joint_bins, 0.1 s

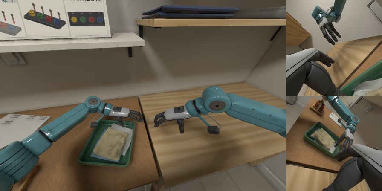R joints 59 68 -50 133 82 -60 -4, 412 -186 145, 3 5 -100, 48 88 6, 96, tips 15 -13 123, 21 105 124, 4 106 125. L joints 71 21 -67 70 119 -62 -74, 518 -23 86, -9 -44 -89, 16 88 -45, 96, tips 15 12 123, 21 -104 125, 4 -106 125. Torso joints 229. Base. Head -12 38. Camera 185 -18 535, 77 -16 -62, -21 -98 0

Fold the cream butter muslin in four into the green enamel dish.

128 128 128 128 128 128 128 255 128 128 128 128 128 128 128 128 128 129 132 128 131 127 127 129 255 128 128 128 128 128 128 128 128 128 128 128 128 128 128 128
